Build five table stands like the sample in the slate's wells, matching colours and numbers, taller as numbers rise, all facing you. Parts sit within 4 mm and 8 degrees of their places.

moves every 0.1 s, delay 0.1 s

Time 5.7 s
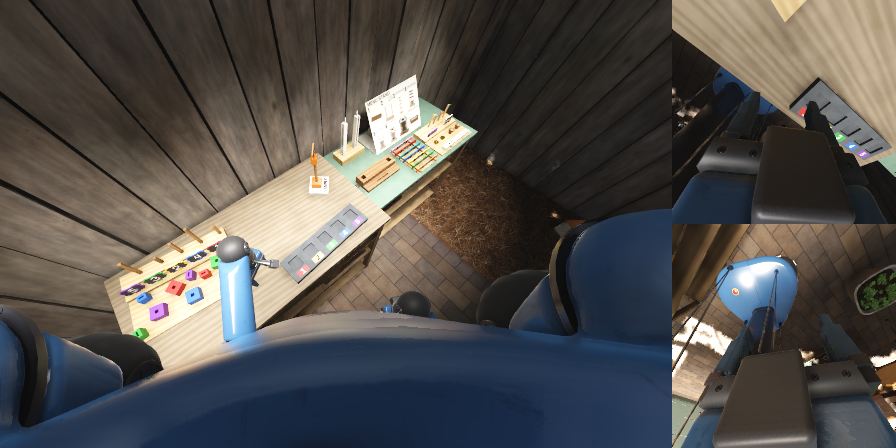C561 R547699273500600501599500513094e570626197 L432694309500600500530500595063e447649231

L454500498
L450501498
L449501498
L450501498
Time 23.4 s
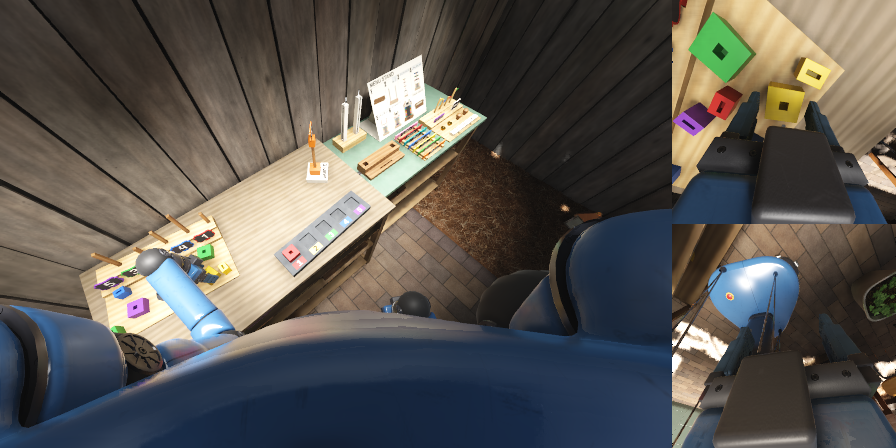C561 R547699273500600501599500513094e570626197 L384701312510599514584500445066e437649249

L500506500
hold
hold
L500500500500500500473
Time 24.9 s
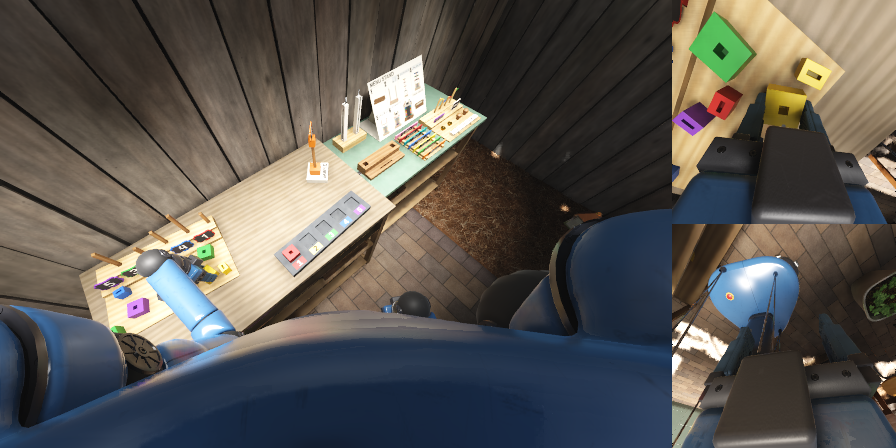C561 R547699273500600501599500513094e570626197 L385699312509598515584500446050e438649249

L524474508500502499500
L533483511501503499500
L541491514501503499500
L546497516501503499500
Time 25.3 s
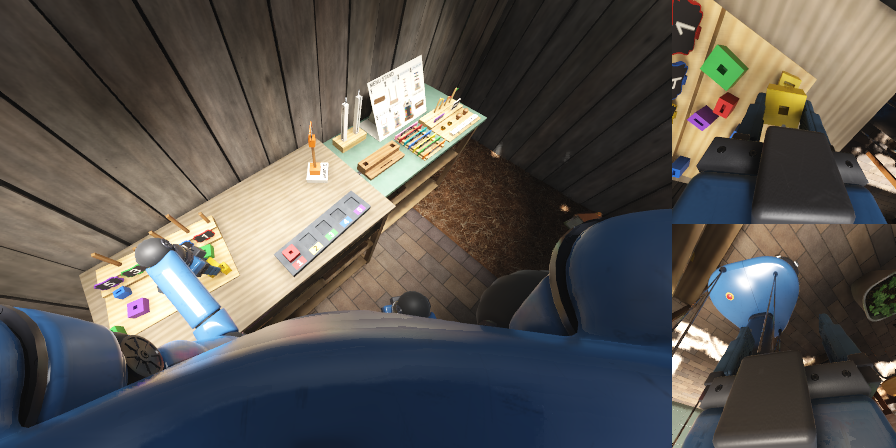C561 R547699273500600501599500513094e570626197 L395688315510598515582500443050e440649248

L548499517501503499500
L547498518501504499500
L547497518501504499500
L546496519501503499500
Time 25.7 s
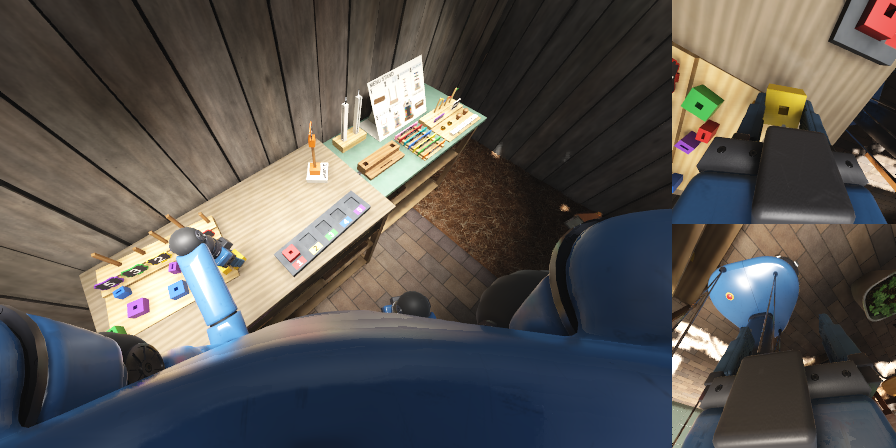C561 R547699273500600501599500513094e570626197 L415687322511598516579500439050e444650244

L546495520500503499500
L546496521500504500500
L546499521500504500500
L546501521500503499500
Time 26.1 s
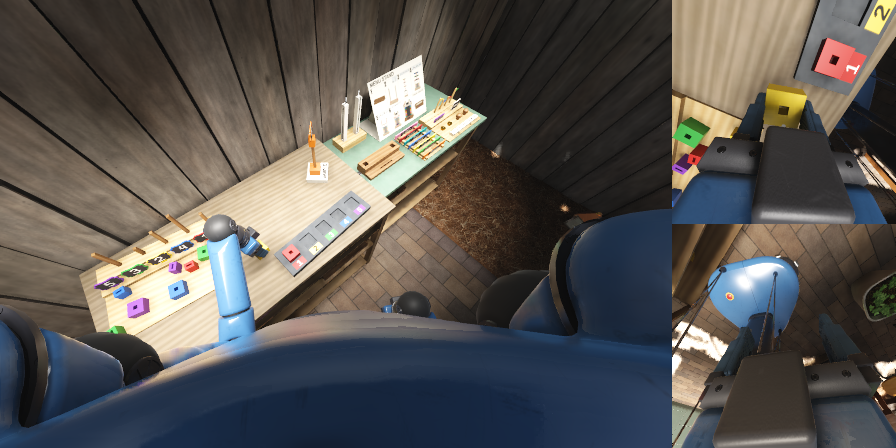C561 R547699273500600501599500513094e570626197 L436685330512598515576501435050e444649246

L546504521500503499500
L545507521500503500500
L544511520500503500500
L542514520500503500500
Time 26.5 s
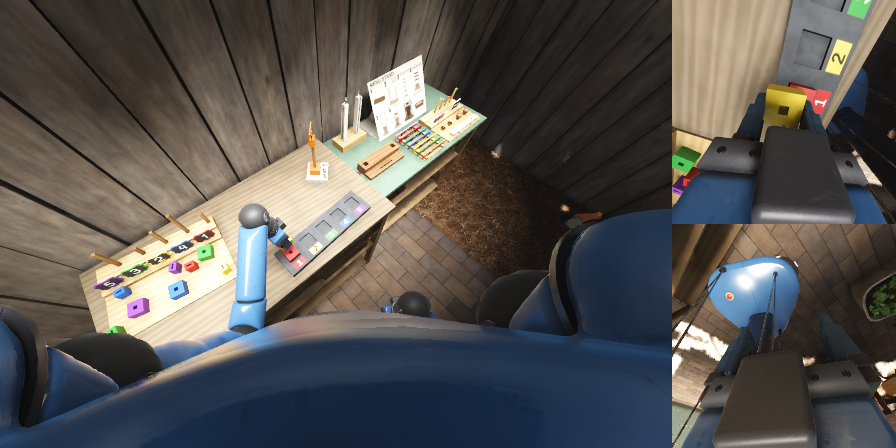C561 R547699273500600501599500513094e570626197 L456687339512598514573500432050e446649253

L534516516500503500500
L526516512500502500500
L516515507500501500500
L507511503
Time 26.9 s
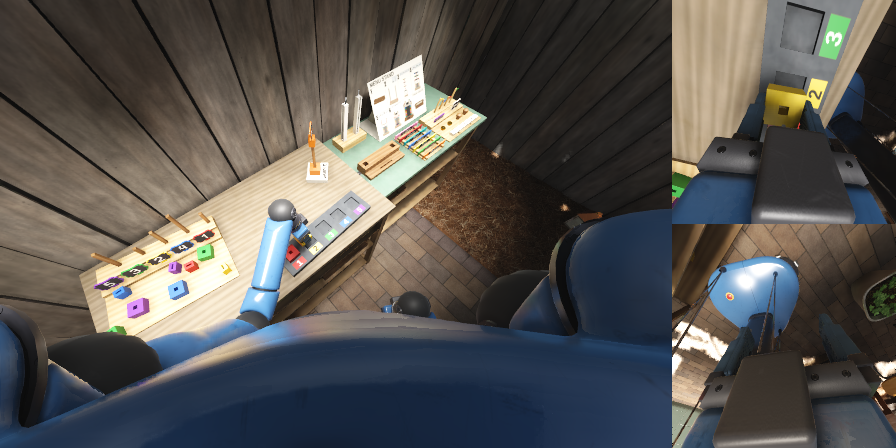C561 R547699273500600501599500513094e570626197 L471694345512598513570501429050e449648260

L502506502
hold
hold
L500499500
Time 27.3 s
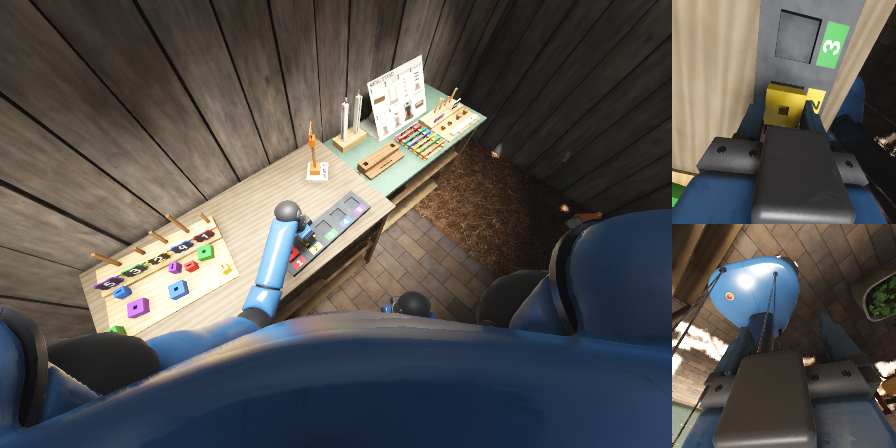C561 R547699273500600501599500513094e570626197 L474697347512598513570501428050e450647261

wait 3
L501501499
L502503499499501500500
L501504499
L501504500
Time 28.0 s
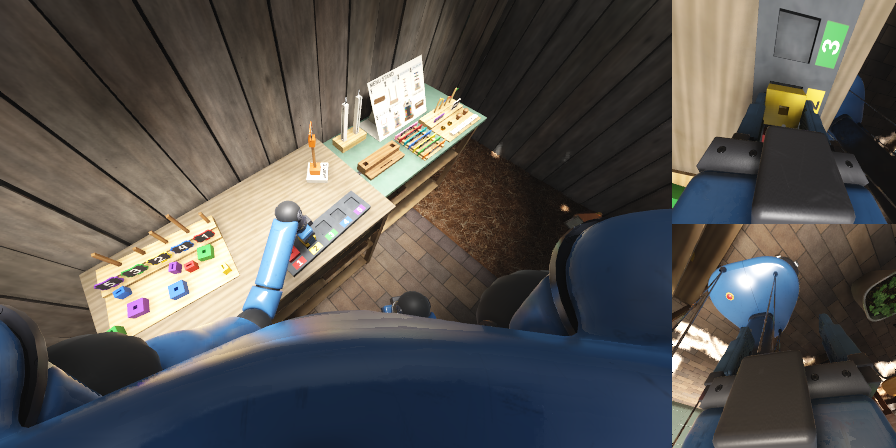C561 R547699273500600501599500513094e570626197 L474698346512598512569500428050e450647261

L500505500
L500505500
L500505499
L500506499
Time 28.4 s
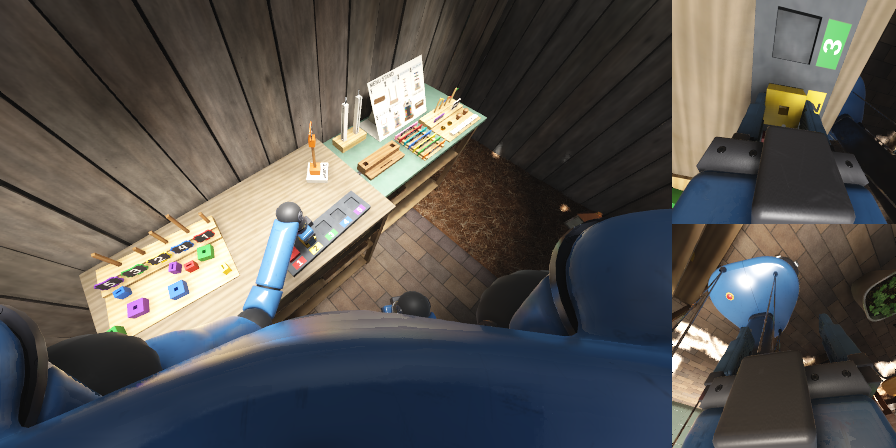C561 R547699273500600501599500513094e570626197 L474700346513598512569500428050e450647261

L500506500
hold
hold
L500500500500500500511
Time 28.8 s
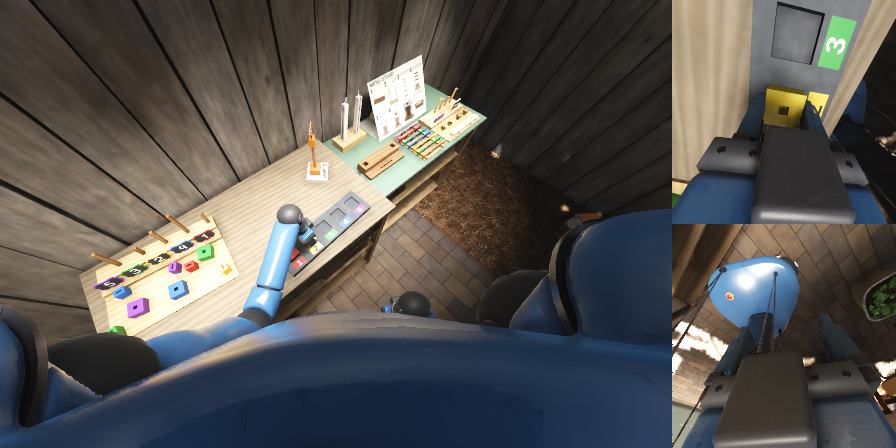C561 R547699273500600501599500513094e570626197 L474702346513598512569500428050e450647261

hold
hold
hold
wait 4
L500490500
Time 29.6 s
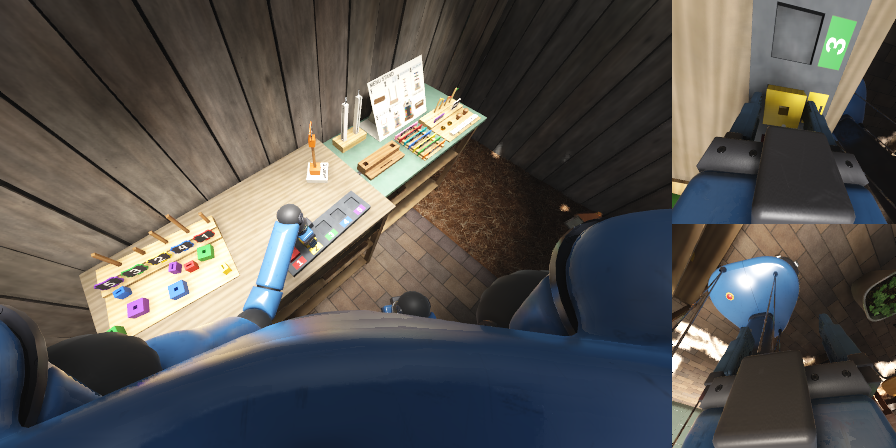C561 R547699273500600501599500513094e570626197 L474702346513598512569500428061e450647261

L499482500500499500506
L493482500500497500500
L485486499500495500500
L472489497500491500500
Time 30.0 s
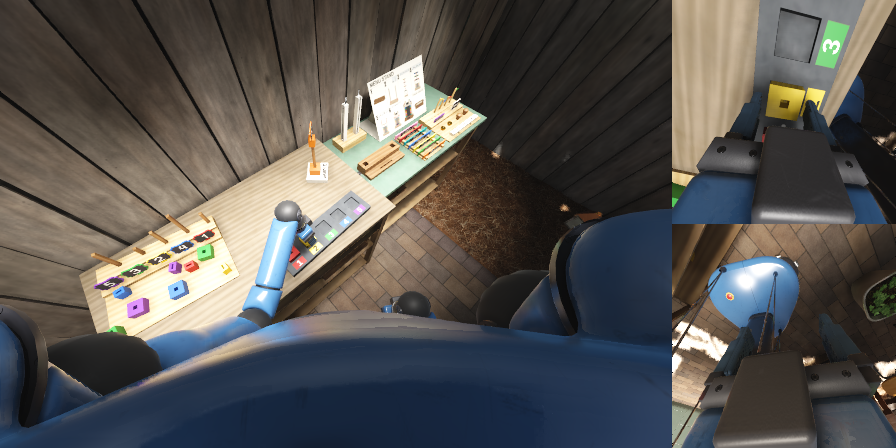C561 R547699273500600501599500513094e570626197 L473696346512598512571500429066e449647261

L460491496500487500500
L453494495500485500500
L450496495500484500500
L450498494500483501500
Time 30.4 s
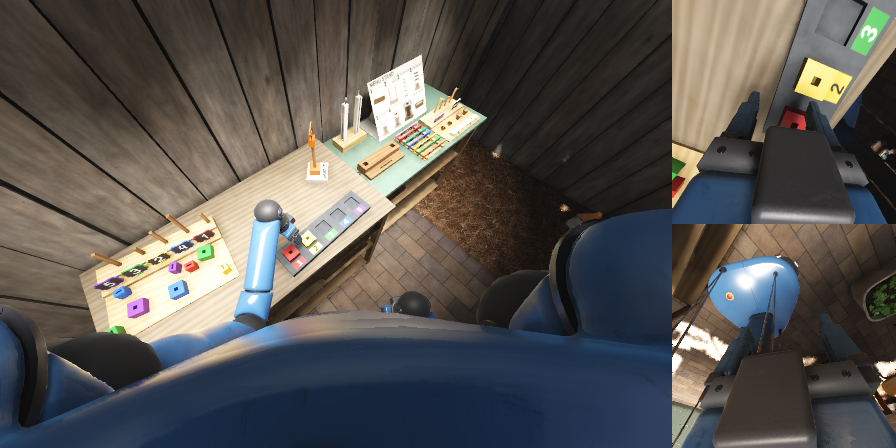C561 R547699273500600501599500513094e570626197 L457692345510598515582500443067e446648258

L450500494500483501500
L450501494499484500500
L449501494499484500500
L449502494500483501500
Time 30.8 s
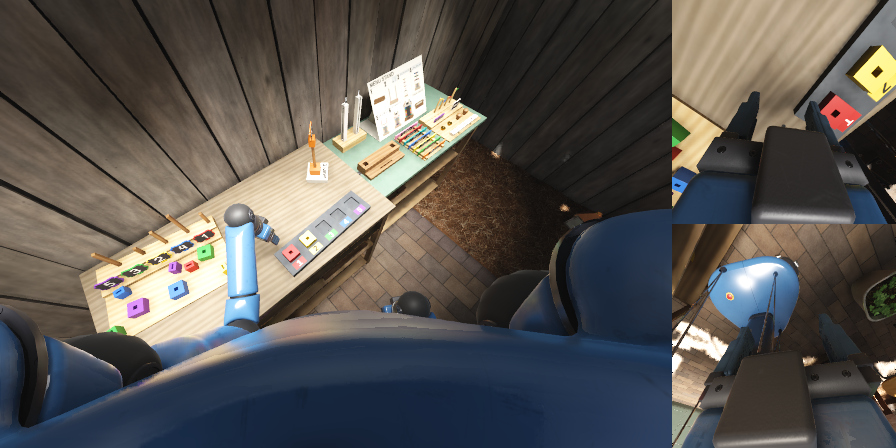C561 R547699273500600501599500513094e570626197 L435692342507598516594499466067e443649255

L449503493500483501500
L449502492500483501500
L449501493500484501500
L450501493500484501500
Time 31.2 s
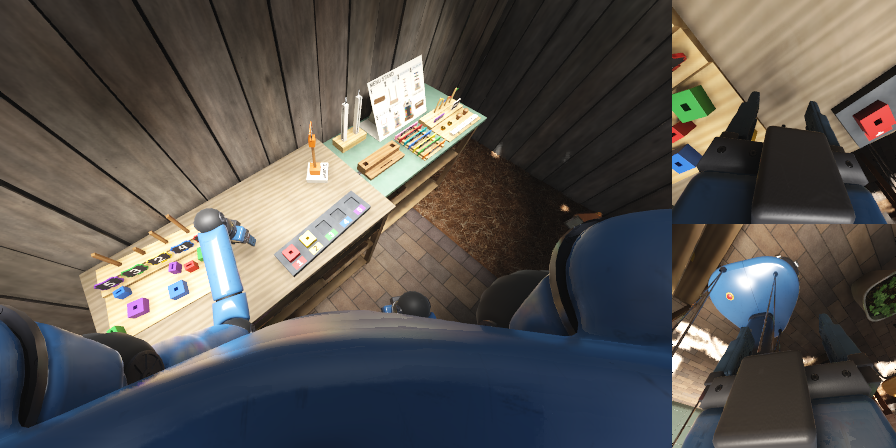C561 R547699273500600501599500513094e570626197 L412693340502598517600500491067e440648256

L450499493500484501500
L450499492500484500500
L452499493500484500500
L459502493500487501500
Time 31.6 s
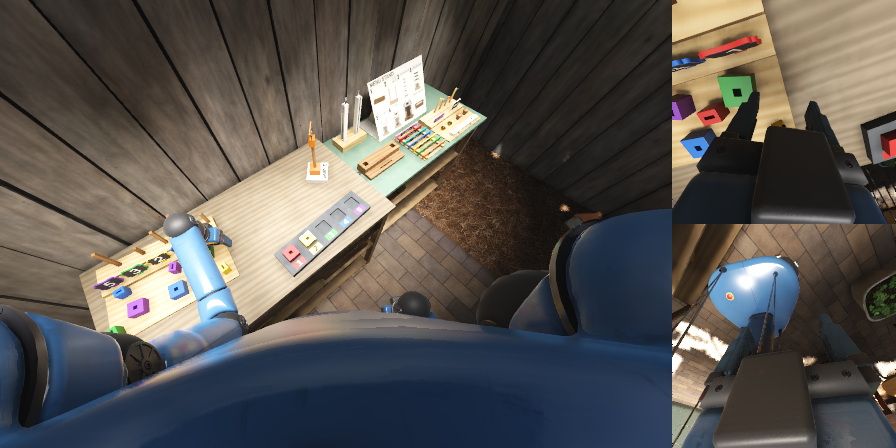C561 R547699273500600501599500513094e570626197 L390693337498598517599499515067e434647260

L468505495500490501500
L480507497500493501500
L490508498
L497505499500499500500
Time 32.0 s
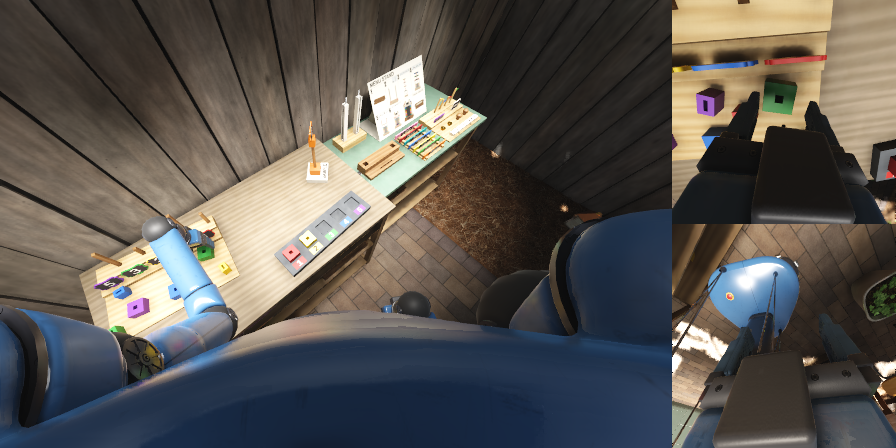C561 R547699273500600501599500513094e570626197 L375695334495598517595500531067e428645263

hold
L500500500
hold
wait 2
L500506500
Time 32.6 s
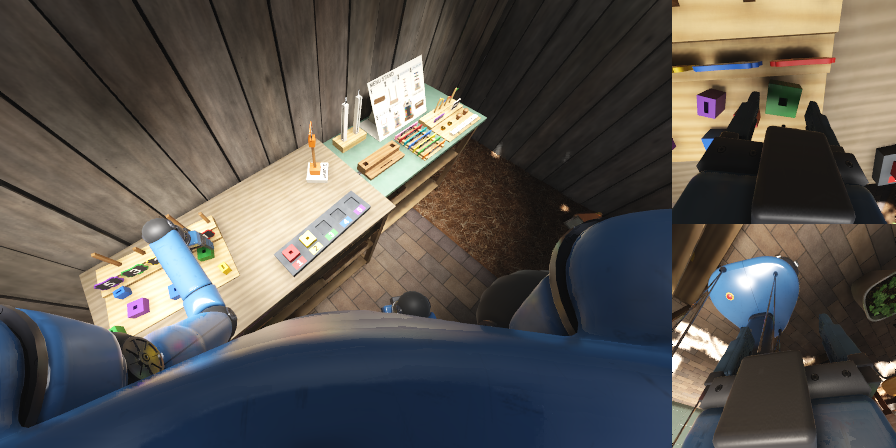C561 R547699273500600501599500513094e570626197 L374697334495598517595500532067e428645263

L500513500
L500514500500499500500
L500512500
L500509500
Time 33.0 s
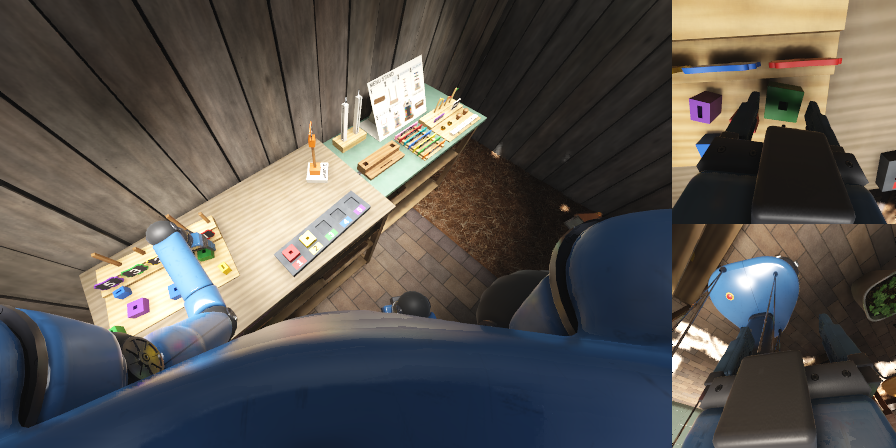C561 R547699273500600501599500513094e570626197 L374701334495598516595500533067e428645263

L500506500
hold
hold
L500500500500500501473
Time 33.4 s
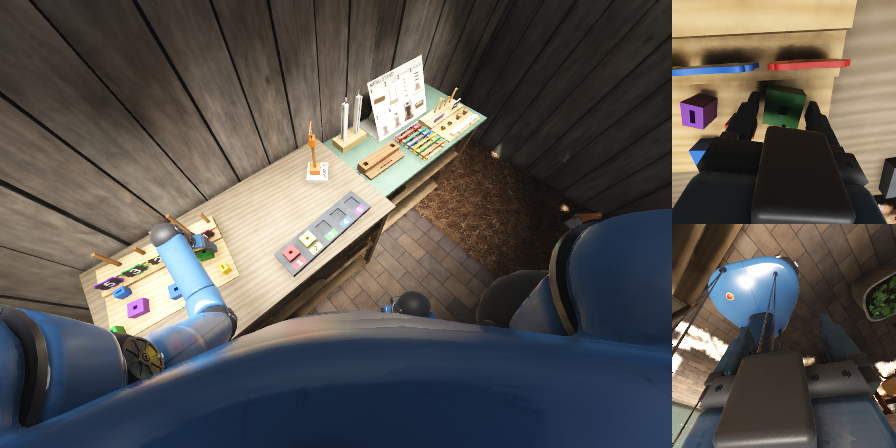C561 R547699273500600501599500513094e570626197 L374704334494598516594500533067e428645263

hold
hold
hold
hold
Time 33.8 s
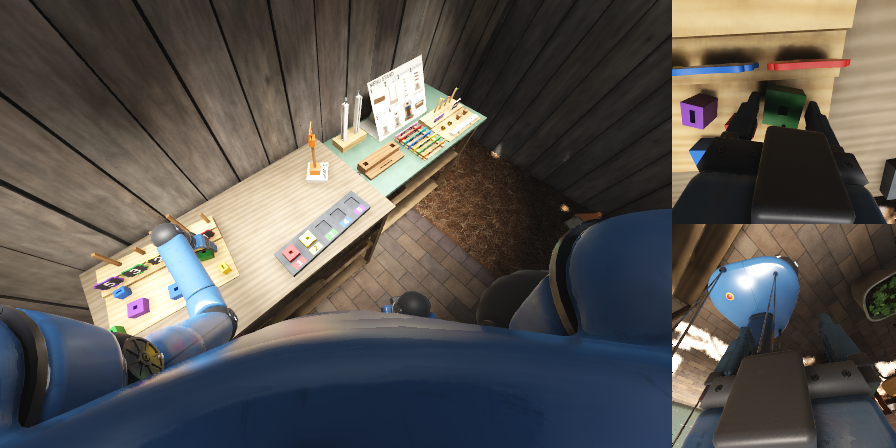C561 R547699273500600501599500513094e570626197 L374704334494598516594501533060e428646263

hold
hold
hold
L501492500
L505486501
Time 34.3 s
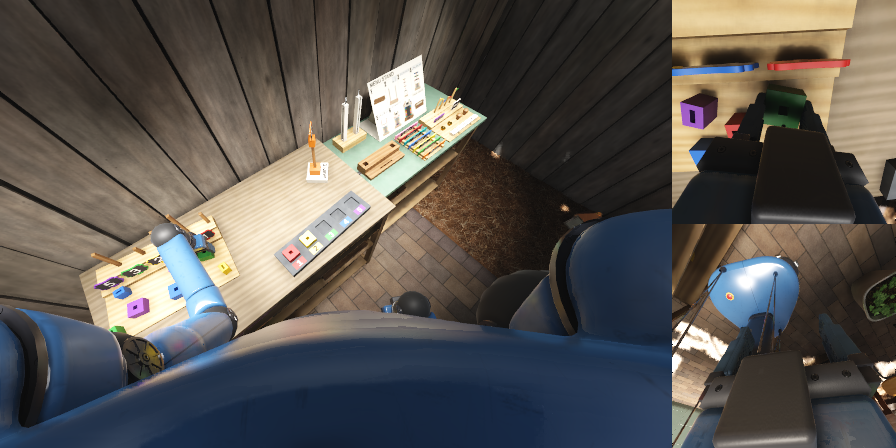C561 R547699273500600501599500513094e570626197 L374704334494598516594501533050e428646263

L516487505500498499500
L527491509500497499500
L538495513500496500500
L546497515499495500500
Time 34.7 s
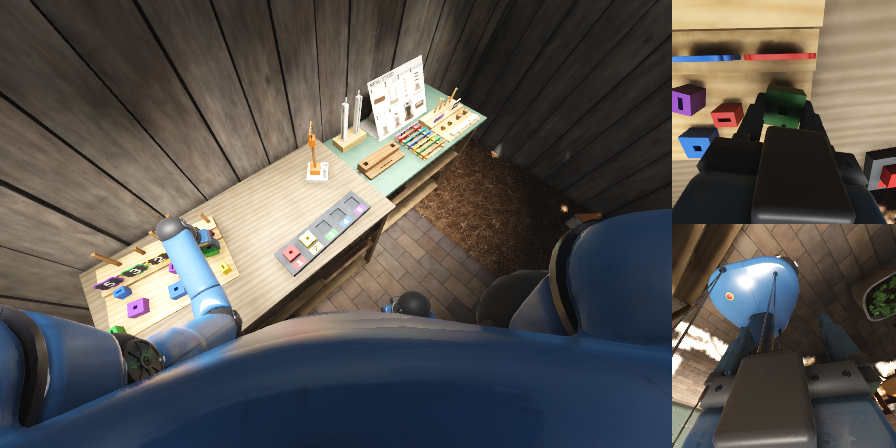C561 R547699273500600501599500513094e570626197 L383699337494598516593500536050e431646262

L550498515499495499500
L550497515500495499500
L550496514500494499500
L550495513500494500500
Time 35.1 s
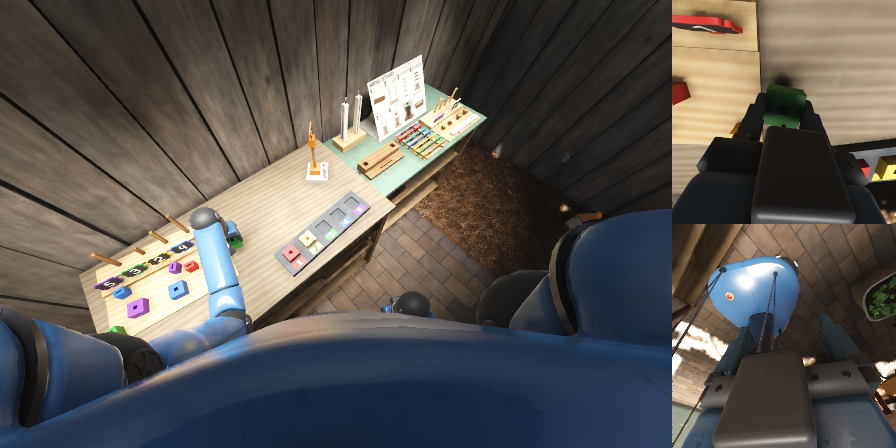C561 R547699273500600501599500513094e570626197 L405697343492599515590500544050e437647261

L550493512500495500500
L550492511500495499500
L550491511500495499500
L550491511500495499500
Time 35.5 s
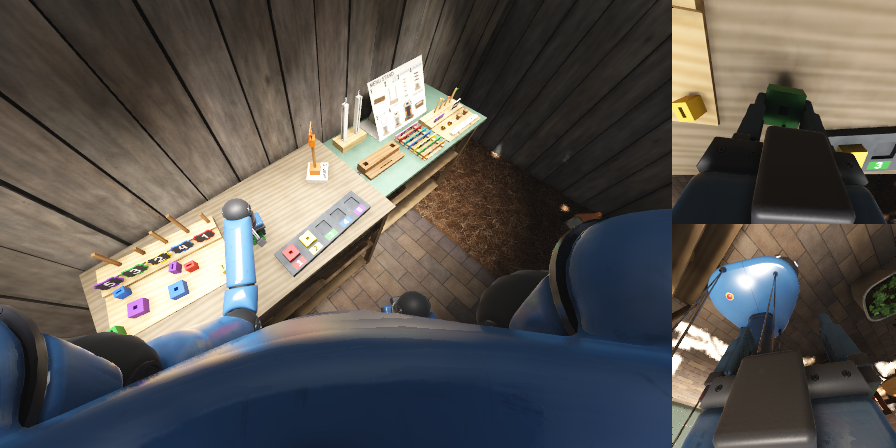C561 R547699273500600501599500513094e570626197 L427694348491599514586501551050e442647261

L550491510500494499500
L550492510500494500500
L551493511500495500500
L551495511501495499500
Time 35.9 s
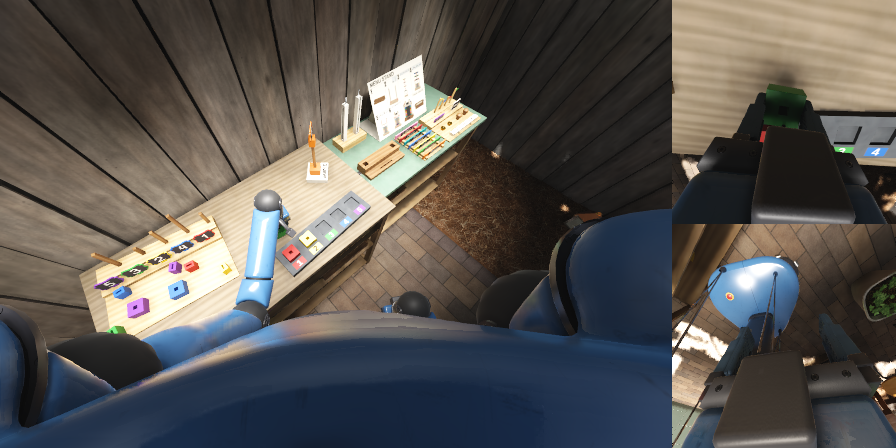C561 R547699273500600501599500513094e570626197 L449691353489599513581501558050e447646266

L551496511501495499500
L550498511500495500500
L549500512500495500500
L547504512501495500500
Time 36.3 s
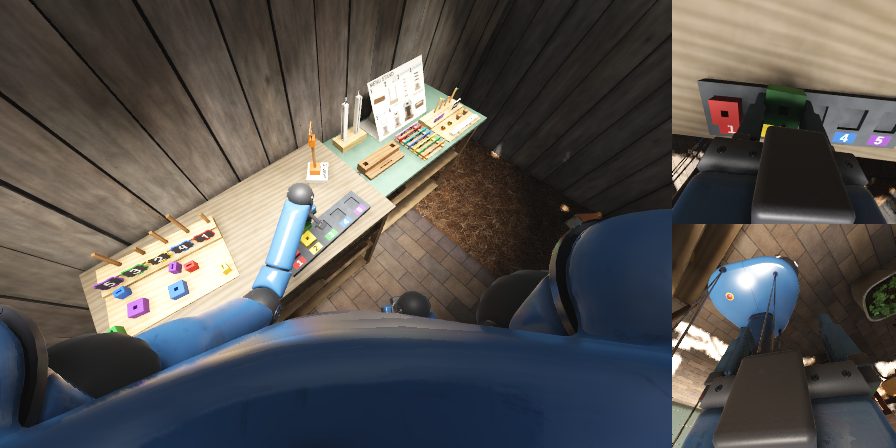C561 R547699273500600501599500513094e570626197 L472690357488598513576501565050e454644273

L540510509501495500500
L530514507
L517515504500498499500
L507513502
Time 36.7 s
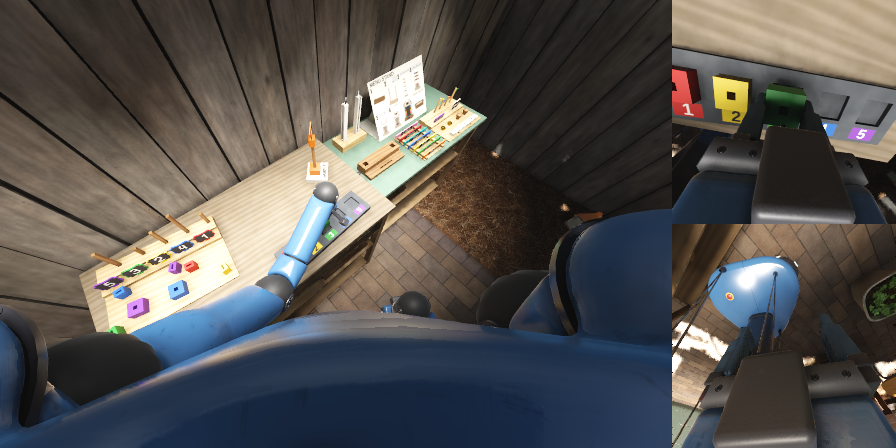C561 R547699273500600501599500513094e570626197 L488695361487598513572501569050e462639280

L501507500
hold
L500500500
L500500500
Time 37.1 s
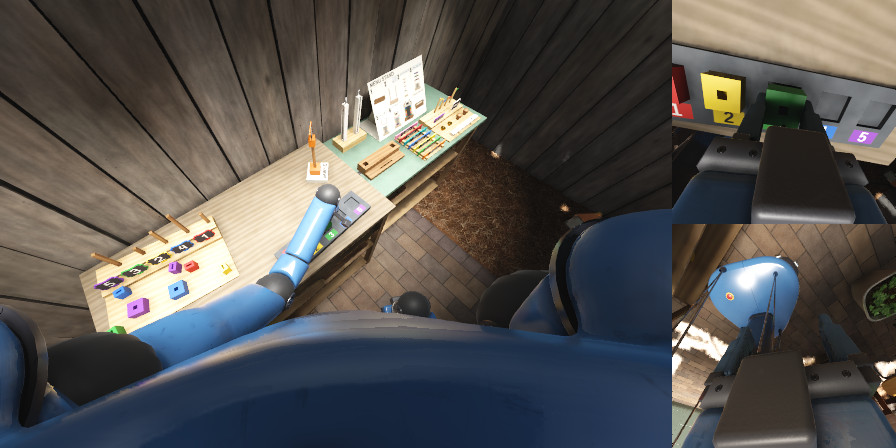C561 R547699273500600501599500513094e570626197 L489697361488598512572500570050e463639281

hold
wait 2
L500501500
L500502499
L500504499
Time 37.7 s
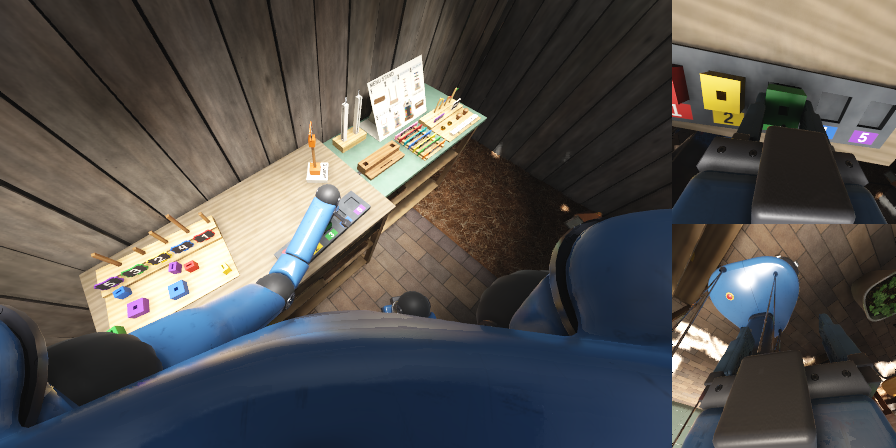C561 R547699273500600501599500513094e570626197 L489698361488598512572500570050e463639281

L500505500
L500505500
L500505500
L500505500
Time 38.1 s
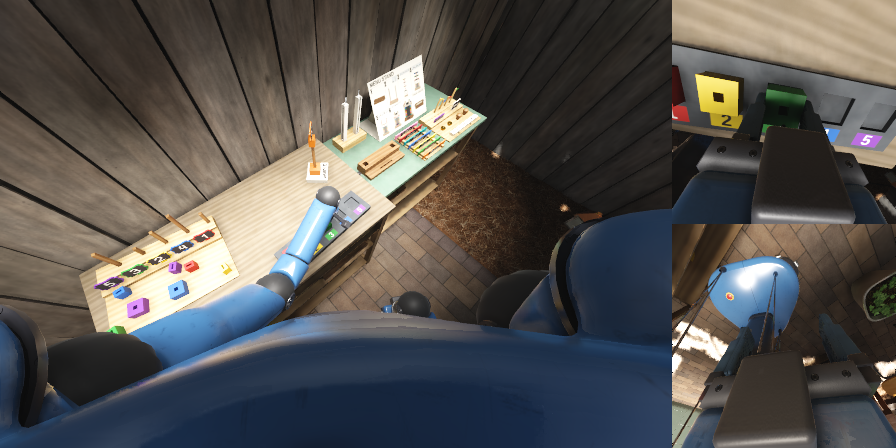C561 R547699273500600501599500513094e570626197 L489700361488598512572500570050e463639281

L500506500
L500505500
hold
hold
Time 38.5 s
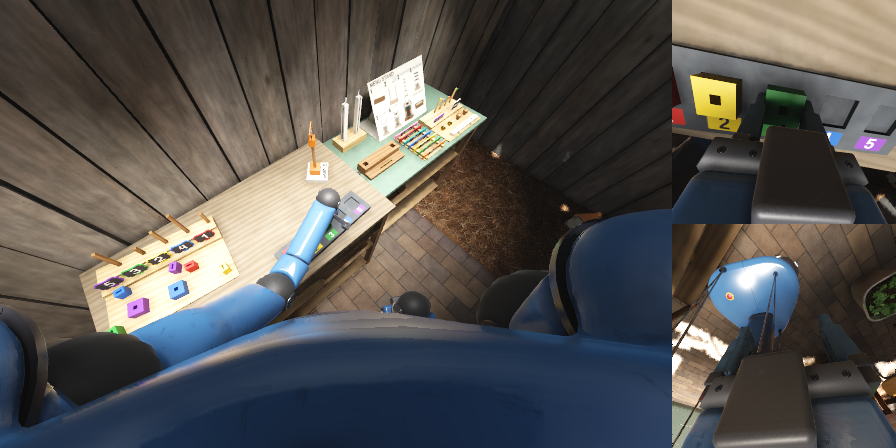C561 R547699273500600501599500513094e570626197 L489702361488598512572500570050e463639281

L500501500500501500511
hold
hold
hold
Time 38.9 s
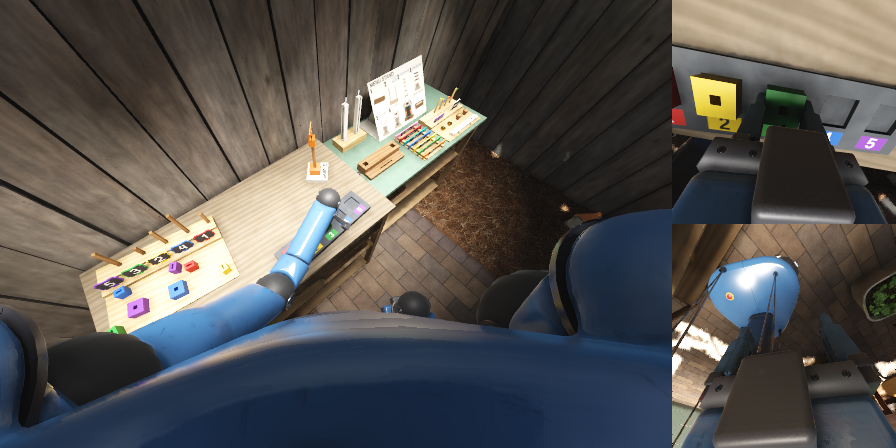C561 R547699273500600501599500513094e570626197 L489702361487598512572500569051e463639281

hold
hold
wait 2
L500489500500500500506
L499480499
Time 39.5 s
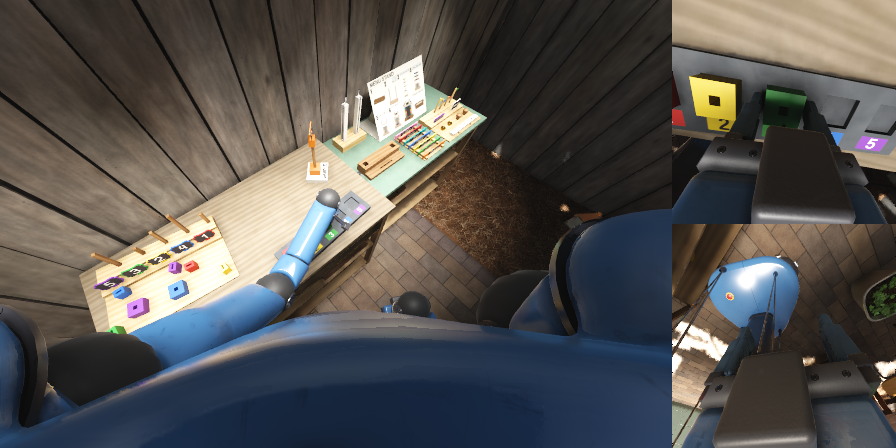C561 R547699273500600501599500513094e570626197 L489702361488598513572500569061e463639281

L493480496
L484485492
L471489486500501500500
L459493480500503500500
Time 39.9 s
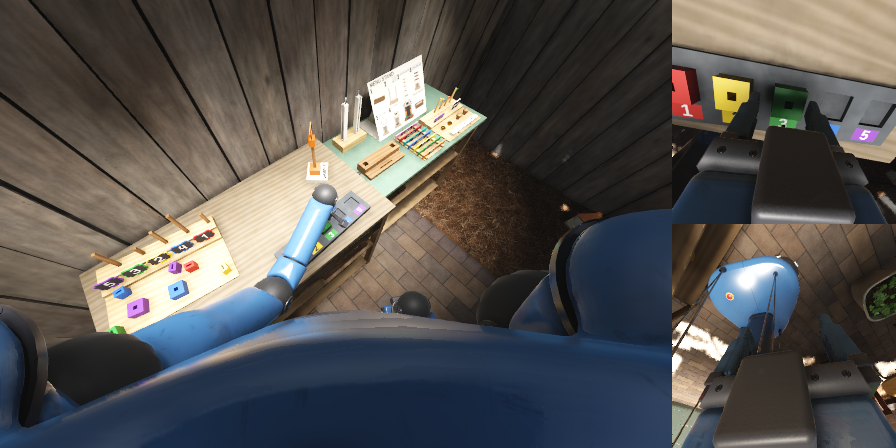C561 R547699273500600501599500513094e569626197 L485695359488598513572500569067e461640278

L453497477500503500500
L452498476500503500500
L452499476
L452499476499502501500
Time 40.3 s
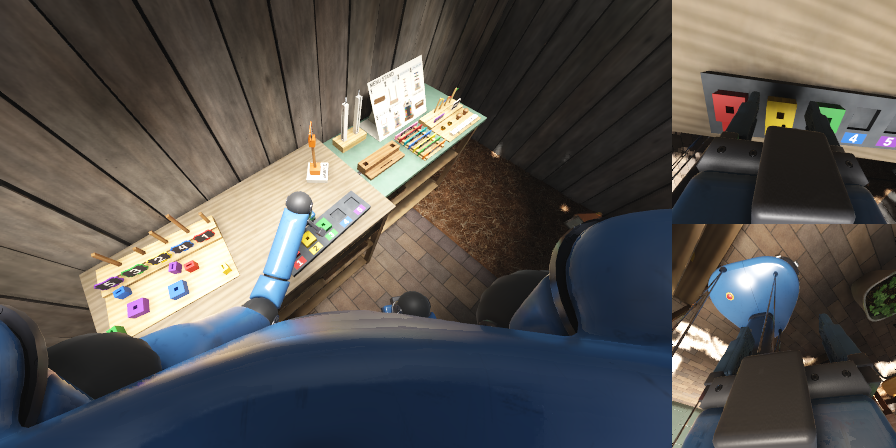C561 R547699273500600501599500513094e570626197 L466692350489598514575499566067e452646266

L452499477499503501500
L451499477500503501500
L451498477500503500500
L451498477500503500500
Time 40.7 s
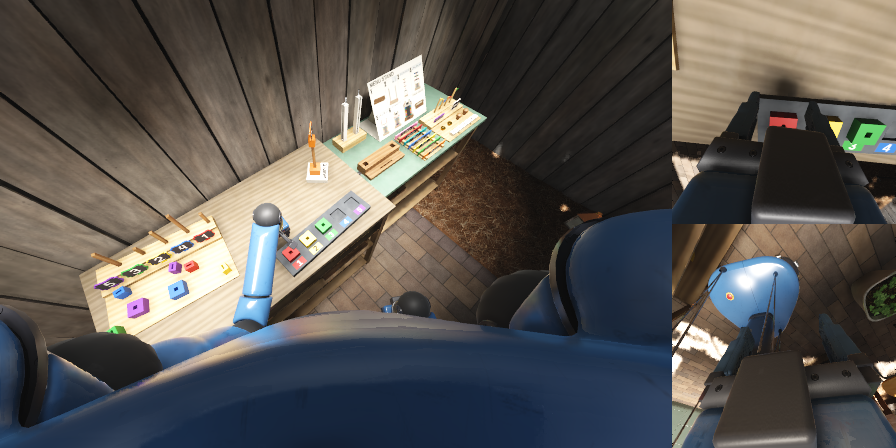C561 R547699273500600501599500513094e570626197 L444692340489598514578500563067e446649254

L451498477500502501500
L451498477500502501500
L451497478500503501500
L451498478500503501500
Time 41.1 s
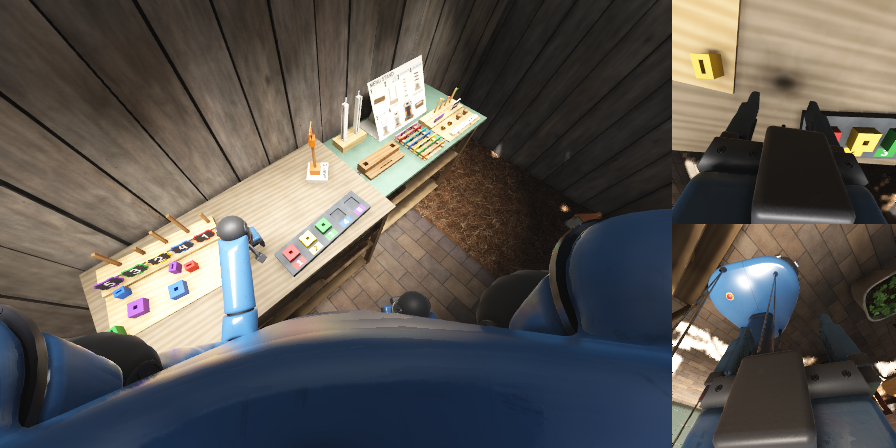C561 R547699273500600501599500513094e570626197 L422691330490598514580499560067e445650245

L451499477499502501500
L451499477499502501500
L451499477500503501500
L451500476500503501500
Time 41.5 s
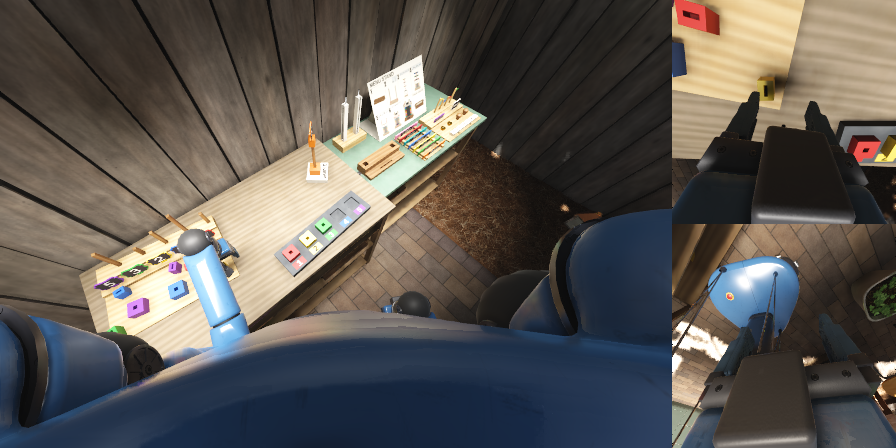C561 R547699273500600501599500513094e570626197 L401690320491599514583500556067e445650243

L451501476500503500500
L451502476500502500500
L452504475500502501500
L454506476499503501500
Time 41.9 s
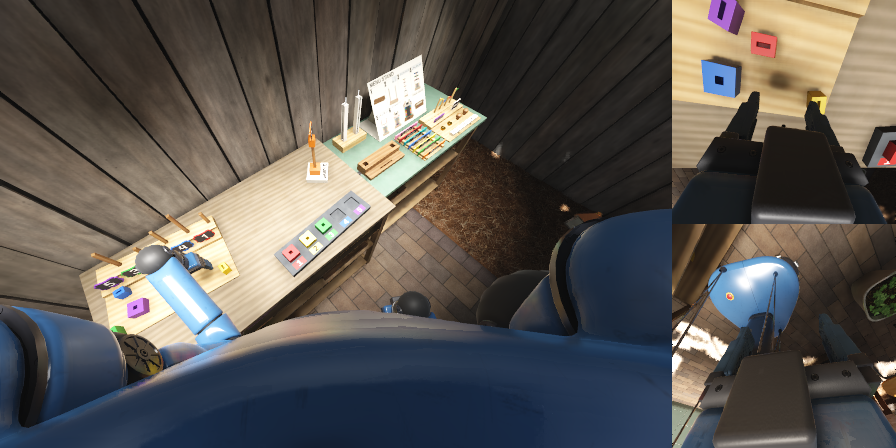C561 R547699273500600501599500513094e570626197 L380690309492598516585499552067e441649246

L459508479
L467509483500502501500
L478510489
L488509495
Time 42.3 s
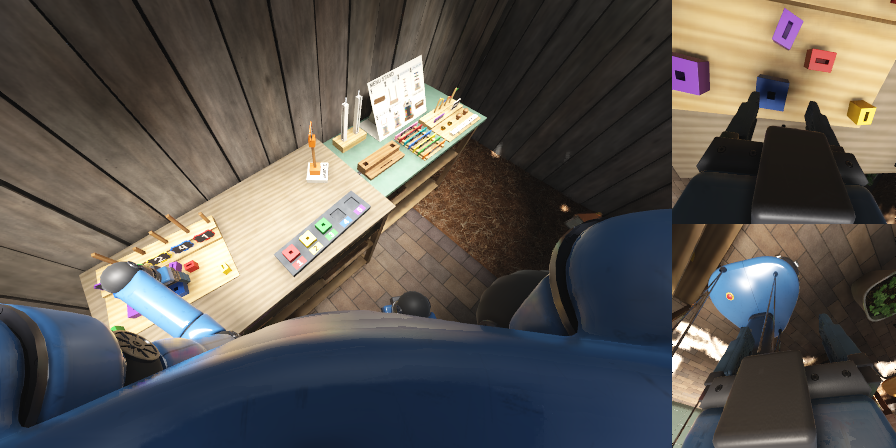C561 R547699273500600501599500513094e570626197 L362694300492598516587499549067e434649249

L495505498
hold
hold
hold
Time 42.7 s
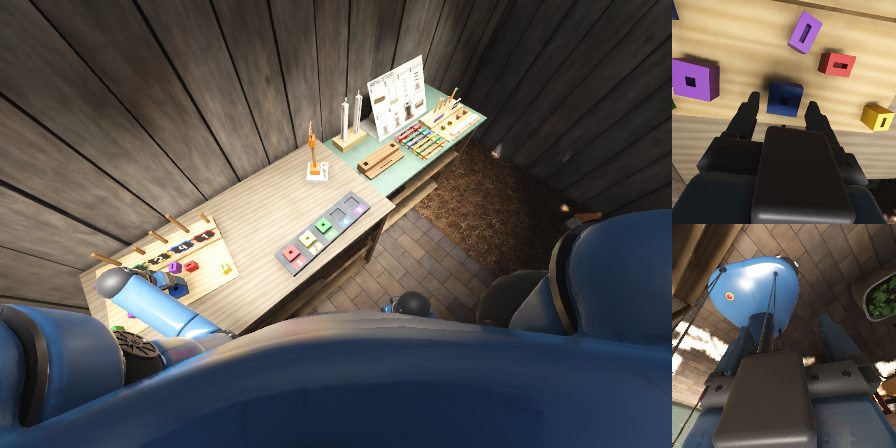C561 R547699273500600501599500513094e570626197 L359696298491598516587500549067e432648249

hold
L500507501499500500500
L501514501
L500514501
L500512500
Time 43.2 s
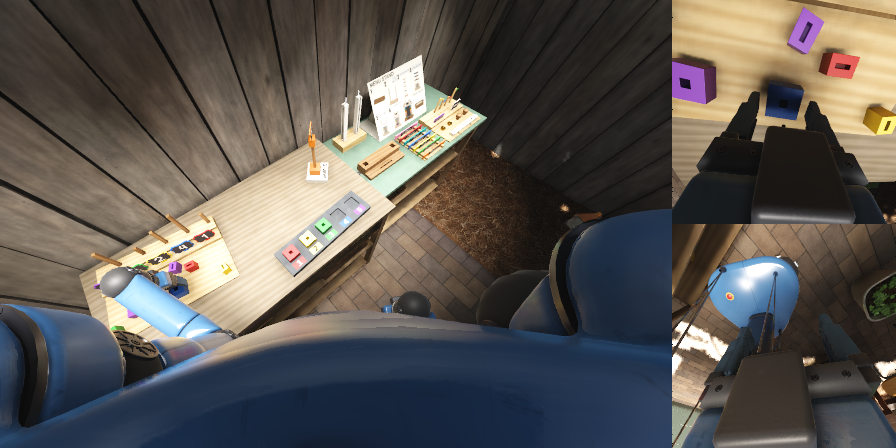C561 R547699273500600501599500513094e570626197 L359699299491598515587500549067e433648249

L500509500
L500506500
hold
L500501500
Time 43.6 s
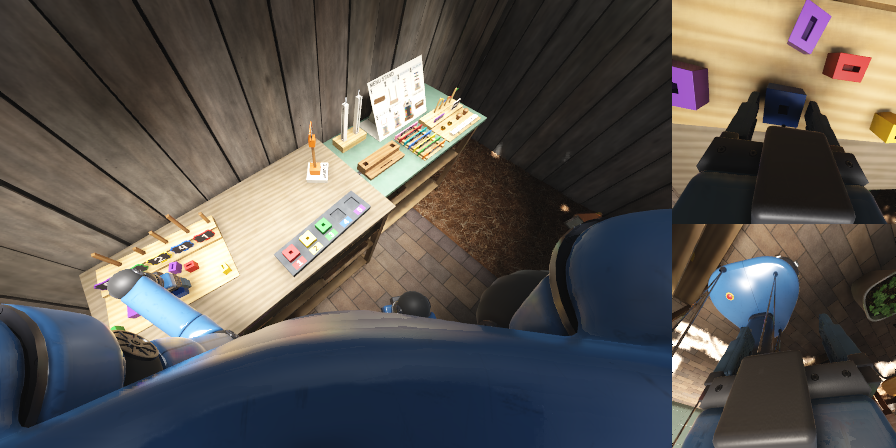C561 R547699273500600501599500513094e570626197 L359704299491599515587500549067e433648249

L500500500500500500473
hold
hold
hold
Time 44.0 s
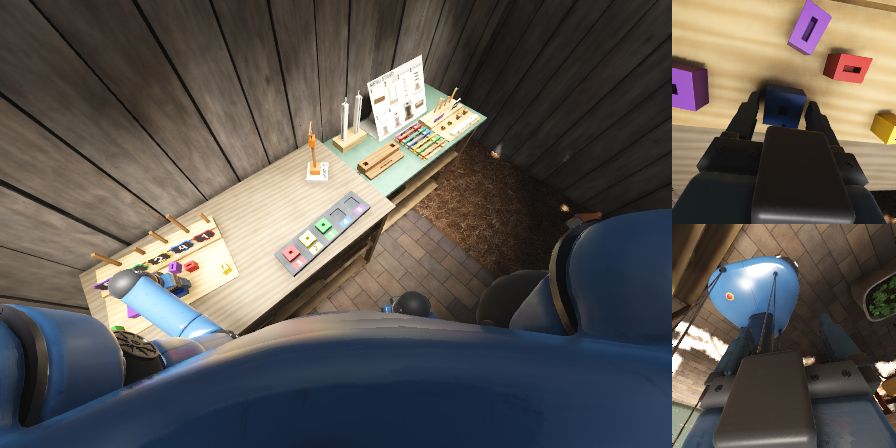C561 R547699273500600501599500513094e570626197 L359704299491598515587501549066e433648249

hold
hold
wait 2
L502493501
L505485502
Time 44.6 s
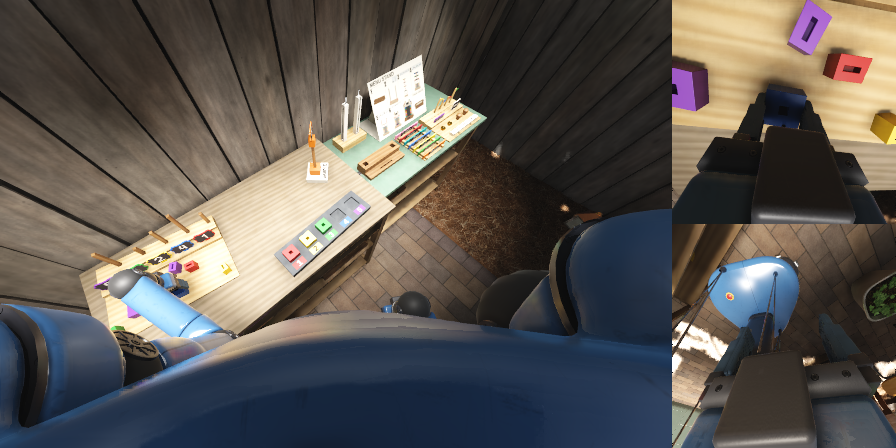C561 R547699273500600501599500513094e570626197 L359704299491598515587500549049e433648249

L515483507500499500500
L526484512
L536485517500498499500
L543485521500498499500
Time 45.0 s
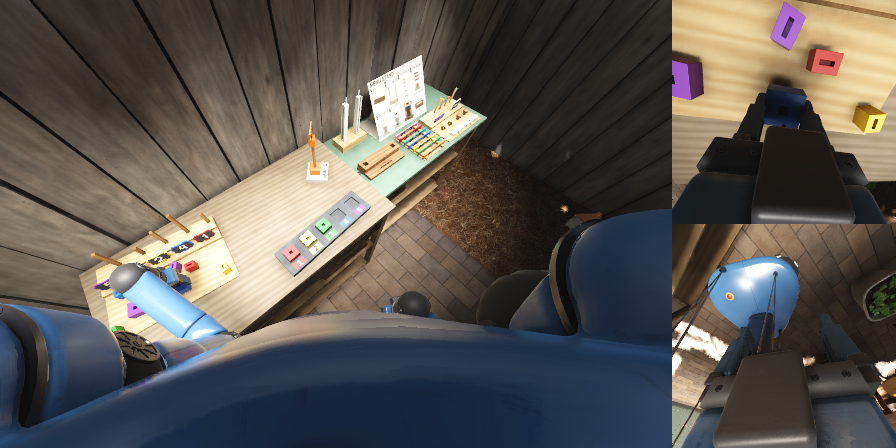C561 R547699273500600501599500513094e570626197 L365697302491598515587501550049e436649248

L546486522500498500500
L546488522500498500500
L546489523500498499500
L546490523500497499500
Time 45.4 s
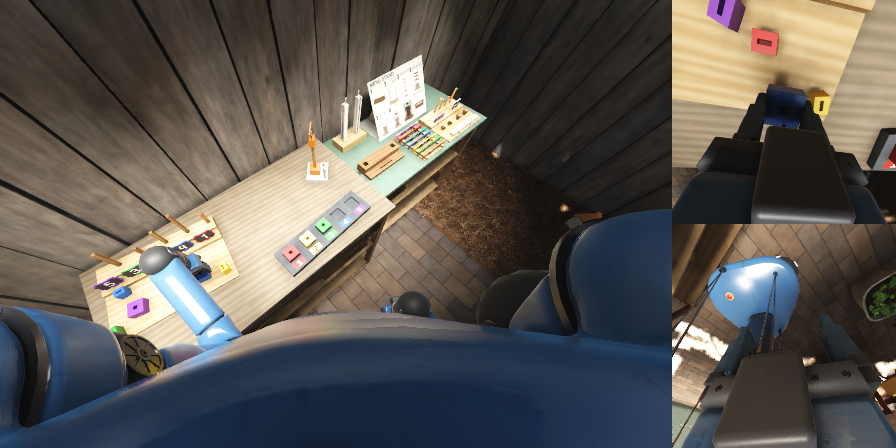C561 R547699273500600501599500513094e570626197 L385691311490599514585501553049e443650244

L546491524501497499500
L546493526501498499500
L546494527500498499500
L545494527500498499500
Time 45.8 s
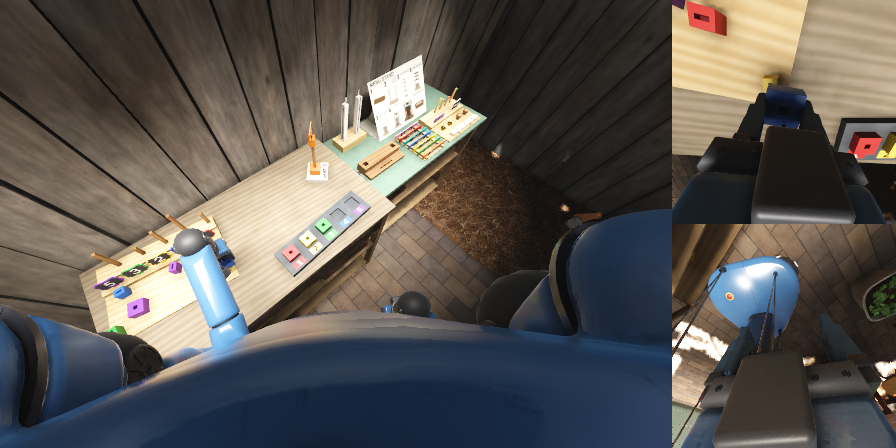C561 R547699273500600501599500513094e570626197 L405687321490599514583501556049e445650243

L545495528500498499500
L545497528500498499500
L545497528501498500500
L545498528501498500500
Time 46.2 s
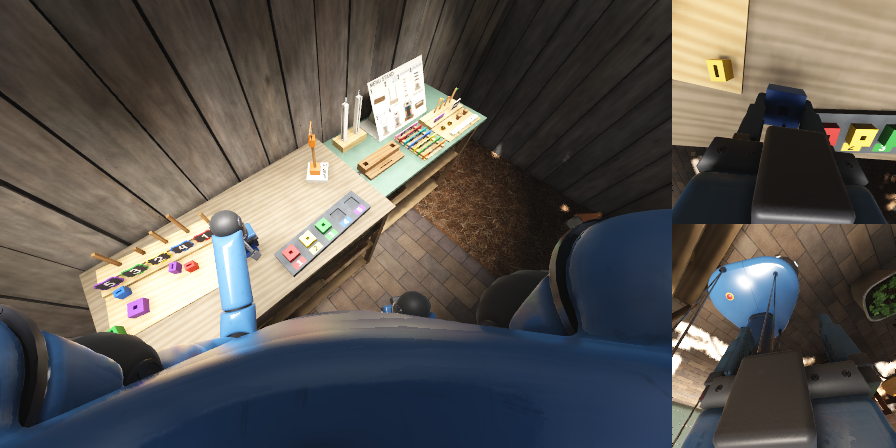C561 R547699273500600501599500513094e570626197 L425685333490599513581501559049e444649249

L545498529500497499500
L545498529500497499500
L545499528500498499500
L545500527500498499500
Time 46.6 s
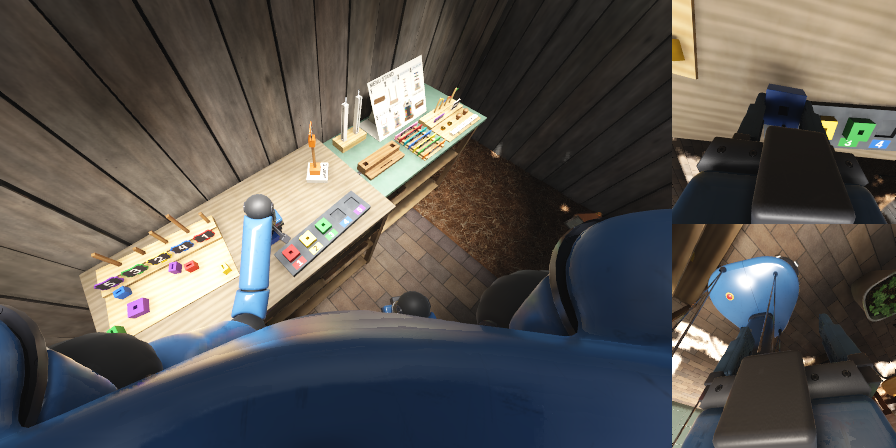C561 R547699273500600501599500513094e570626197 L445685345489599513578501562049e447648260

L546501527500498499500
L546501526501498500500
L545501526501498500500
L545503525500498499500
